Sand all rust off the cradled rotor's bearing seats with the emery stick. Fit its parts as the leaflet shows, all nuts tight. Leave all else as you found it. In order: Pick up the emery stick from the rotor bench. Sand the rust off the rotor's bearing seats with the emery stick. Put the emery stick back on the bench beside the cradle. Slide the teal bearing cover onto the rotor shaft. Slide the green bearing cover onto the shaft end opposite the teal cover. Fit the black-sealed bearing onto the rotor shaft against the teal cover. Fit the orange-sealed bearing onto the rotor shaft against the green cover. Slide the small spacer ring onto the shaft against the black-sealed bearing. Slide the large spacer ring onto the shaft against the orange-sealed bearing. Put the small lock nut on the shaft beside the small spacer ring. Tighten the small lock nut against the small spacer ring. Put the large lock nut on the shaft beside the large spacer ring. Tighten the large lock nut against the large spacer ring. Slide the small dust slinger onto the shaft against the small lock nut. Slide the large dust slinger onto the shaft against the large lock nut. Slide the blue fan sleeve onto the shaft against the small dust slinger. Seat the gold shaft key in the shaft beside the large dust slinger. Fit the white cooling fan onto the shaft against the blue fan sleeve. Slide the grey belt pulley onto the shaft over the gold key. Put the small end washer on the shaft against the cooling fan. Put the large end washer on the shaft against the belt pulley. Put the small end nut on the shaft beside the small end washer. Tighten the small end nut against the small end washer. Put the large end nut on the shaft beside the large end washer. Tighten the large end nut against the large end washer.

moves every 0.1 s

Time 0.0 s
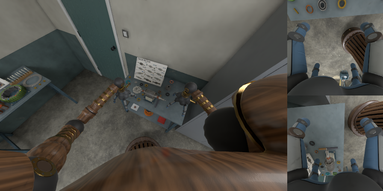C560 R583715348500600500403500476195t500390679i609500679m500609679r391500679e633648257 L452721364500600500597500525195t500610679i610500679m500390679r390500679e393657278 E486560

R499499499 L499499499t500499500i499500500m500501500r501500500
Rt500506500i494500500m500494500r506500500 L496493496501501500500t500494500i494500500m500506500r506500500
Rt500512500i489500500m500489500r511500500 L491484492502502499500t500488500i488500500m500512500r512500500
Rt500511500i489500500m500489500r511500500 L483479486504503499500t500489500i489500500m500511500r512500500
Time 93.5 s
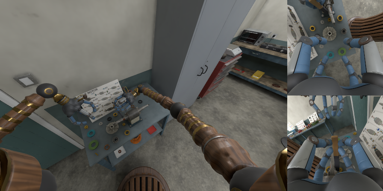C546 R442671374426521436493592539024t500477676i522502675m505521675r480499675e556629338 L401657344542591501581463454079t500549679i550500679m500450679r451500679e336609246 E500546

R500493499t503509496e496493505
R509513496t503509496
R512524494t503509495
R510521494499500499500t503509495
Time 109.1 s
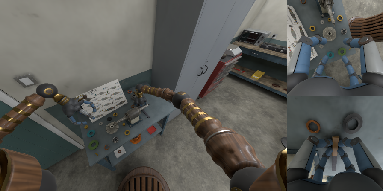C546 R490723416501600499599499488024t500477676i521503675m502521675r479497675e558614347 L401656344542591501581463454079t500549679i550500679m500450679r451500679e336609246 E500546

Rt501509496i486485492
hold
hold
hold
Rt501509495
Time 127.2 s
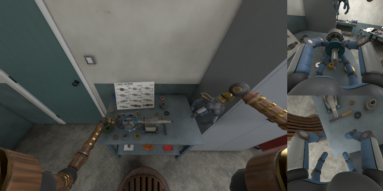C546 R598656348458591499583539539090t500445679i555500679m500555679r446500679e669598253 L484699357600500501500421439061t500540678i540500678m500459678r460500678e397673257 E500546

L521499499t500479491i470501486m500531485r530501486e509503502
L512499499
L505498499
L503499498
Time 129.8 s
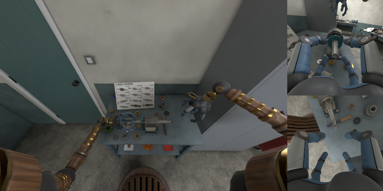C546 R585661355463593499585534541090t500445679i555500679m500555679r446500679e666600268 L475699357600500501501421439079t500550679i550500678m500450679r451500679e393672256 E500546

L462498499t500497500i498500500m500502500r503500500e484492502
Re500496503 L463493498500500504500t500495500i496500500m500504500r505500500
L464487497500501509500t500495500m500504500
L465479495500501514500t500495500i496500500m500504500r505500500
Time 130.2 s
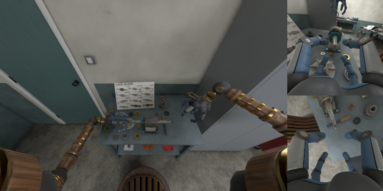C546 R585662355463593499585534541090t500445679i555500679m500555679r446500679e667599268 L458696356600507501506421439072t500545679i547500678m500454679r455500679e384667254 E500546

R499499499 L467475495500501517500t500496500i496500500m500504500r505500500
L468472495500501518500i496500500m500504500
L469472495500501518500t500499500i499500500m501500500r500501500
L470472494500500518500t500496499i495500499m500505499r505500499
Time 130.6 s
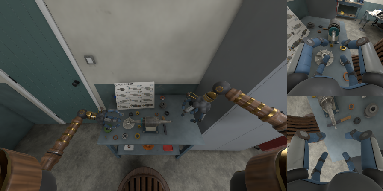C546 R585662355463593499585534541090t500445679i555500679m500555679r446500679e667599268 L445686354594533500527425440064t500541679i543500678m500457679r459500679e368656251 E500546

L469473493500500518500t500499500i499500500m500501500r500501500e462465499
L466473492500501518500t500498499i498500499m500503499r503500499e463462500
L465473491500501518500t500502501i500500501m500500501r498500501e467461501
L465473491500500517500e470460500
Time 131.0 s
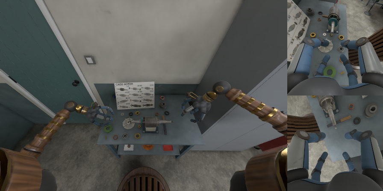C546 R585661355463593499585534541090t500445679i555500679m500555679r446500679e667599268 L430675351581558500546435440060t500539678i541500678m500460678r461500678e352640249 E500546

L464474491500500518500
L463475491500500518500
L464474491500500518500
L465475492500500518500
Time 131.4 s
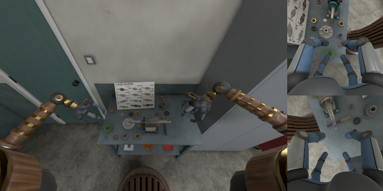C546 R585662355463593499585534541090t500445679i555500679m500555679r446500679e667599268 L413665348562578500563450440062t500541679i541500679m500459679r459500679e341622248 E500546

L466476493501500518500e481457502
L472481494501500514500e486464503
L480486496500500510500
L490492497500500505500
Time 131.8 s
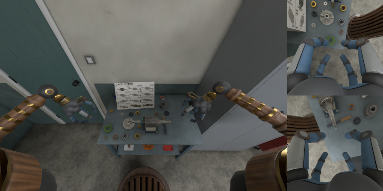C546 R585661355463593499585534541090t500445679i555500679m500555679r446500679e667599268 L401657345545589501572464440062t500541679i541500679m500459679r459500679e334607247 E500546

L497497498500500502500
hold
hold
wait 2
R500500500 L501500499
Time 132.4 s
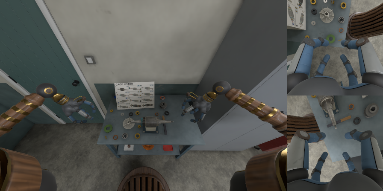C546 R585661355463593499585534541090t500445679i555500679m500555679r446500679e667599268 L399656345542591501573467440062t500541679i541500679m500459679r459500679e334606247 E500546

hold
hold
hold
B497501505
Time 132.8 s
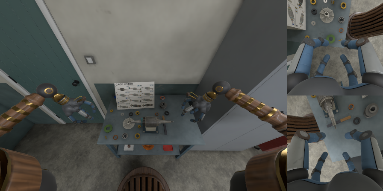C546 R585662355463593499585534541090t500445679i555500679m500555679r446500679e667599268 L400656345542591501573466440062t500541679i541500679m500459679r459500679e334606247 E500546

B490502517
L499499497 B479503533
B470504548
B463504558
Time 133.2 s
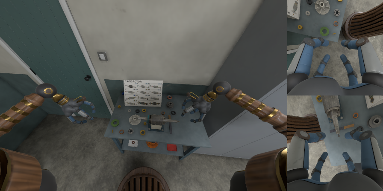C546 R584662354463593498585535541090t500445679i555500679m500555679r446500679e666599266 L399656344542591500573466440062t500541679i541500679m500459679r459500679e333606245 E500546

B459505564
B459505564
B463504559
B470503549
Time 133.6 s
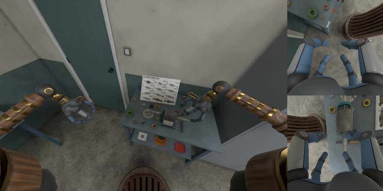C546 R585661356464593499585534541090t500445679i555500679m500555679r446500679e669599268 L400656346543590501573466440062t500541679i541500679m500459679r459500679e336606253 E500546

B479503535
B490501518
hold
hold
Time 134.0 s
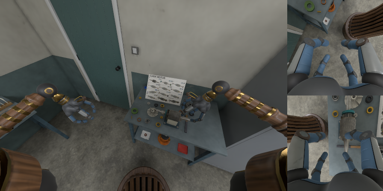C546 R585662356464593499585534541090t500445679i555500679m500555679r446500679e667599269 L400656346543590501573466440062t500541679i541500679m500459679r459500679e334606248 E500546

hold
hold
hold
hold
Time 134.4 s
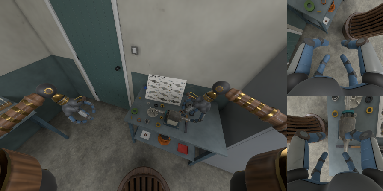C546 R585661355463593499585534541090t500445679i555500679m500555679r446500679e667599268 L400656345542591501573467440062t500541679i541500679m500459679r459500679e334606247 E500546

hold
hold
R490504504500499499500
R479508509500499498500
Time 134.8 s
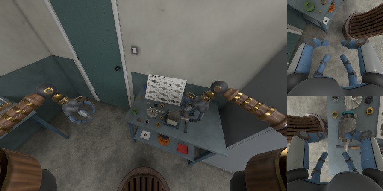C546 R582663357464593498585533541090t500445679i555500679m500555679r446500679e666599270 L400656345542591501573467440062t500541679i541500679m500459679r459500679e334606248 E500546

R467512514500498496500
R459514517500498496500e483502548
R456516518500498496500
R456516519500498495500
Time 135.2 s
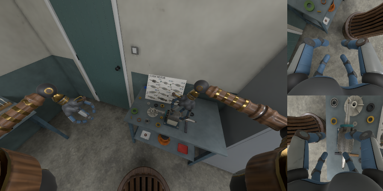C546 R567669363469595497585529543090t500445679i555500679m500555679r446500679e659601289 L400656345542591501573467440062t500541679i541500679m500459679r459500679e334606247 E500546

R456516519500497495500
R457516519501497496500e470503548
R458517518502497496500e468504544
R459518519502497496500e466505542
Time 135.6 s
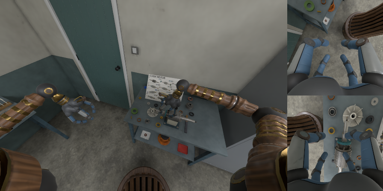C546 R546678372477597495585522548090t500445679i555500679m500555679r446500679e646603310 L400656345542591501573467440062t500541679i541500679m500459679r459500679e334606247 E500546

R458518519502496497500e463506540
R458518519502496497500e461507537
R459518519502497496500e459506535
R459518519503497496500e457505533
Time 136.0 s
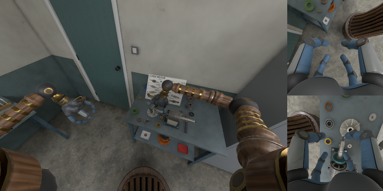C546 R527686381483599495583516553090t500445679i555500679m500555679r446500679e629605326 L400656345542591501573466440062t500541679i541500679m500459679r459500679e334606247 E500546

R458517519503496497500e455505531
R458517518502496497500e453504529
R458516519502497497500e450504527
R458515519503497497500e449504524
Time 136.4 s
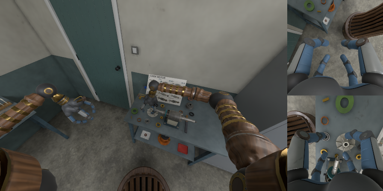C546 R509694390489599496581511558090t500445679i555500679m500555679r446500679e608606339 L400656345542591501573466440062t500541679i541500679m500459679r459500679e335606246 E500546

R457515518503497496500e447504521
R457516518502497496500e443502519
R457516518502496497500e442503515
R457516517503496497500e442504511
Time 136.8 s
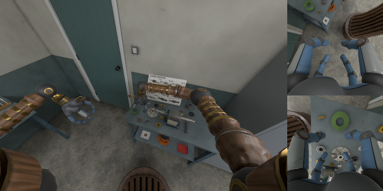C546 R490701398495600498578505562090t500445679i555500679m500555679r446500679e584607347 L400657344542591501573466440062t500541679i541500679m500459679r459500679e335606246 E500546

R459519516503497497500e439505508
R462521516502498497500e439505504
R473519512502498498500
R485515506
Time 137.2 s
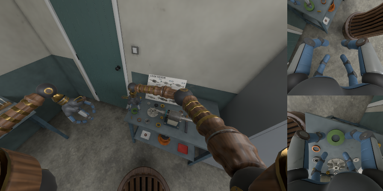C546 R475710403500600499576501565090t500445679i555500679m500555679r446500679e561609348 L401656344542591501573466440062t500541679i541500679m500459679r459500679e335606246 E500546

R496508503
hold
R502499499501500500500
hold
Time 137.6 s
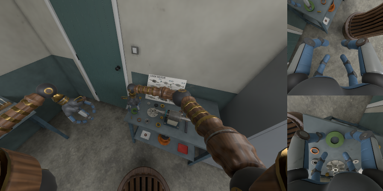C546 R474712404500600500576500565090t500445679i555500679m500555679r446500679e558611348 L400656344542591501573467440062t500541679i541500679m500459679r459500679e335606246 E500546

R501499499
hold
hold
hold
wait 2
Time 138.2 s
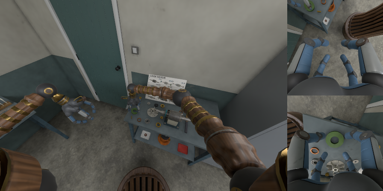C546 R475712404500600500576500565090t500445679i555500679m500555679r446500679e558611348 L400656344542591501573466440062t500541679i541500679m500459679r459500679e335606246 E500546

hold
R502498499
hold
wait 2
R502510498
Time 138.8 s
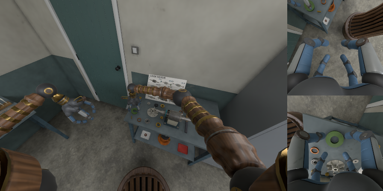C546 R475711404500600500576500565090t500445679i555500679m500555679r446500679e558610348 L400656344542591501573466440062t500541679i541500679m500459679r459500679e335606246 E500546

R503521497
R503525497
R502522498
R502515499e490506497
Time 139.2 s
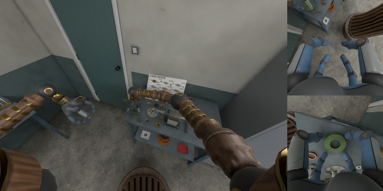C546 R476721403500600500576500565090t500445679i555500679m500555679r446500679e556616346 L400656344542591501573466440062t500541679i541500679m500459679r459500679e335606246 E500546

R501507499e492501499
hold
hold
Rt500503500i498500500m500497500r502500500 L501499499
Rt500509500i492500500m500492500r508500500
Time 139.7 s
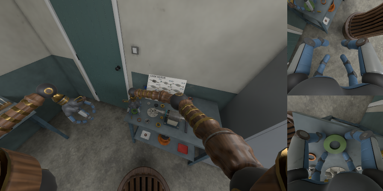C546 R476723404500600500576500565090t500445679i555500679m500555679r446500679e555616346 L400656345542591501573466440062t500541679i541500679m500459679r459500679e335606247 E500546

Rt500512500i488500500m500488500r512500500
Rt500512500i489500500m500488500r512500500
R502501499t500501499i500499500m500492500
Rt500509496i488499496m500488496r511500496
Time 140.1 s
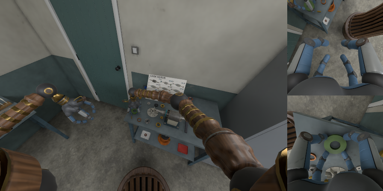C546 R476723404500600500576500565075t500452680i549501680m500547680r453500680e555616346 L400656345542591501573466440062t500541679i541500679m500459679r459500679e335606247 E500546

Rt500518492i475499490m500477490r522500490
Rt500525490i466500486m500469486r531501486
Rr530500487
R501498498
R501496498i468499487
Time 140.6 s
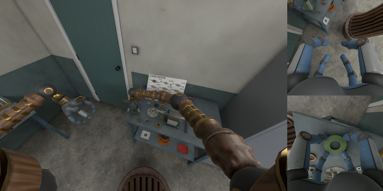C546 R476723404500600500576500565072t500453678i547501678m500546678r455500678e555616346 L400656345542591501573466440062t500541679i541500679m500459679r459500679e335606247 E500546

R501492499
R501487499
R501484499
R501483499
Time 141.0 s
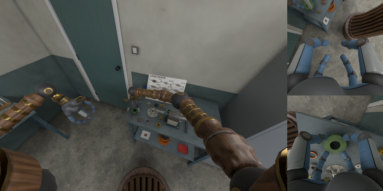C546 R476719403500600500576500565072t500454678i547501678m500546678r455500678e557614346 L400656344542591501573466440062t500541679i541500679m500459679r459500679e335606246 E500546

R501488499
hold
hold
hold
